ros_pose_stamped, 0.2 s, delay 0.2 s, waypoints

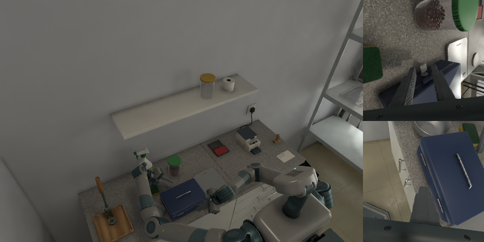R 447 169 104, 37 37 -85, 87 -45 18, 0. L 706 231 81, -9 -67 -74, 0 -74 67, 34. Camera -222 669 1500, 66 -37 -66, -49 -87 1
right_pose: {position: {x: 0.4466, y: 0.1690, z: 0.1042}, orientation: {x: -0.809, y: -0.519, z: -0.269, w: 0.059}}
right_gripper: {position: 0.0000}
left_pose: {position: {x: 0.7061, y: 0.2314, z: 0.0805}, orientation: {x: 0.933, y: -0.016, z: -0.042, w: 0.358}}
left_gripper: {position: 0.0341}

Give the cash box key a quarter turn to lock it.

right_pose: {position: {x: 0.4472, y: 0.1684, z: 0.0997}, orientation: {x: -0.808, y: -0.518, z: -0.274, w: 0.062}}
left_pose: {position: {x: 0.7040, y: 0.2284, z: 0.0755}, orientation: {x: 0.933, y: -0.016, z: -0.042, w: 0.358}}
